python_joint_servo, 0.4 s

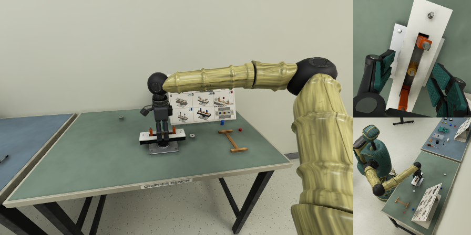R joints 119 38 71 112 111 82 -16, 660 -85 82, 0 0 -100, 100 -10 0, 70. Torso joints 466. Head -14 32. Camera 137 -22 486, 82 -21 -53, -24 -97 0
arm.servo_j([2.084, 0.664, 1.245, 1.948, 1.942, 1.437, -0.283])
arm.gripper.move(0.070)
torso.move(0.466)
head.move(-0.247, 0.556)

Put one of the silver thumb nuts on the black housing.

arm.servo_j([2.103, 0.645, 1.269, 1.857, 1.980, 1.491, -0.400])
arm.gripper.move(0.065)
